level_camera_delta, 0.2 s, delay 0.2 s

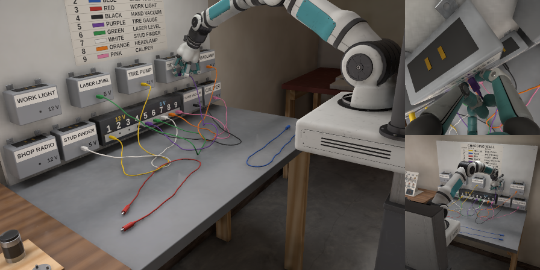R -115 285 1509, -44 82 35, 65 57 -51, 39, tips 0 28 100, 17 -2 145, 16 22 109, -16 22 108, -19 0 146. Base. Camera 526, -2 36 93, 100 5 0

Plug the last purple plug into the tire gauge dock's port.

R500499500500500500501t500500501i507490503m500500500r500500500l498497500 B500500500
